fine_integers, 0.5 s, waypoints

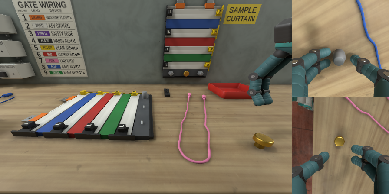R 371 -256 964, 0 0 -100, 98 21 0, 40, tips 0 -30 146, 12 28 147, -12 28 147. L 432 519 885, 0 -1 -100, 50 86 -1, 36, tips 0 27 146, 12 -26 147, -12 -26 147. Base. Head 0 24. Camera 200 0 1056, 91 0 -41, 0 -100 0
37135,-25595,96446,19738,24435,-27,4025,0,-2953,14594,1152,2780,14662,-1151,2784,14669,43173,51859,88462,8174,30256,-192,3589,0,2721,14551,1152,-2567,14685,-1151,-2590,14682,0,0,0,-20,4172

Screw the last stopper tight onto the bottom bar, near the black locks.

37127,-25600,96446,19739,24434,-27,4045,0,-2924,14588,1151,2790,14656,-1152,2795,14663,43155,51876,88222,8165,30255,-188,2486,0,2221,14551,1152,-1901,14684,-1152,-2090,14682,8,0,0,-50,4166
